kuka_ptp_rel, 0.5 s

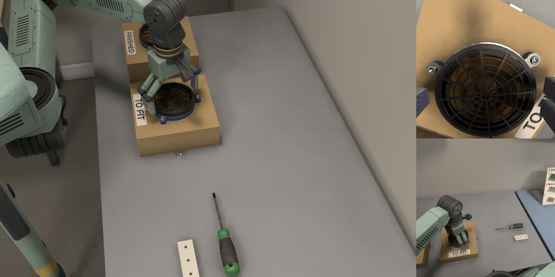R joints -66 105 68 132 64 95 22, 546 -26 95, 0 0 -100, -100 5 0, 120. Torso joints 619. Base. Camera 124 -688 873, 40 50 -77, 78 -63 0

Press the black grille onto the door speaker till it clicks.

PTP_REL {A1 -0.57, A2 3.58, A3 -8.36, A4 -3.84, A5 -7.89, A6 4.85, A7 0.36}
